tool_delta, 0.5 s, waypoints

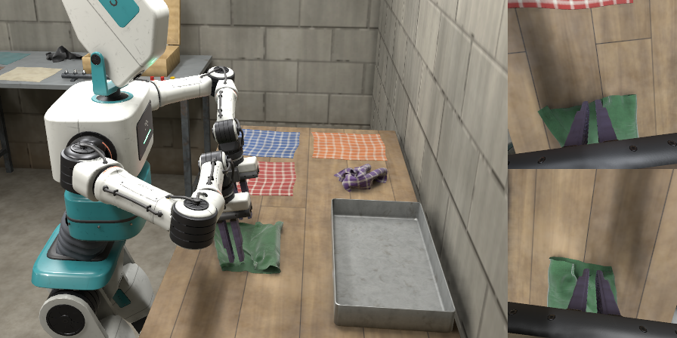R -45 838 1324, 20 98 -2, -98 20 10, 14. L -26 838 1550, 20 98 -2, 98 -20 -10, 14. Base. Camera 876, 0 41 91, 100 0 0

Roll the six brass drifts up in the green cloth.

R500507478487499500500 L501493478512500500500 B500500500
